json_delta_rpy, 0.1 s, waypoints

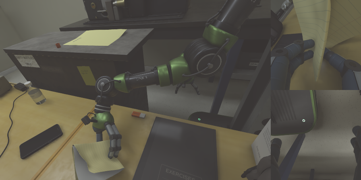R 275 -68 587, -11 -8 -99, 99 -5 -10, 126, tips 0 -75 146, 12 74 147, -12 74 147. L 459 581 806, -61 70 -37, 73 32 -60, 4, tips 0 11 144, 12 -11 146, -12 -10 146. Camera 252 729 1219, 38 -70 -60, -91 -38 -13

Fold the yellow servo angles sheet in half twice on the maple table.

{"right": {"position": {"x": -0.2, "y": -0.3, "z": 0.4}, "rotation": {"roll": 0.3, "pitch": -0.2, "yaw": 0.3}}, "left": {"position": {"x": 23.6, "y": -12.6, "z": -19.3}, "rotation": {"roll": -2.5, "pitch": -6.2, "yaw": -6.2}, "thumb": {"thumb_x": 0.0, "thumb_y": -0.4, "thumb_z": -0.1}, "index": {"index_x": 0.0, "index_y": -0.6, "index_z": -0.1}, "middle": {"middle_x": 0.0, "middle_y": 0.4, "middle_z": -0.2}}}
